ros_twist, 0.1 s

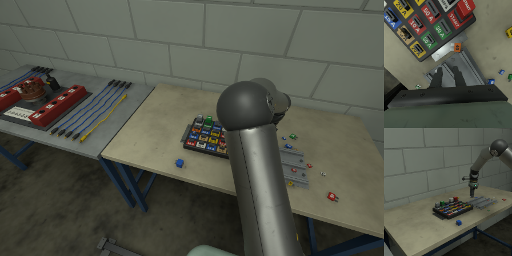R 577 40 91, 5 8 -100, 86 -52 1, 27. Base. Camera 10 173 688, 67 20 -71, 28 -96 0

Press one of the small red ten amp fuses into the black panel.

twist: {linear: {x: 0.012, y: -0.275, z: -0.014}, angular: {x: -0.67, y: 0.23, z: 1.01}}
gripper: {position: 0.027}
cmd_vel: {linear: {x: 0.000, y: 0.000}, angular: {z: 0.00}}
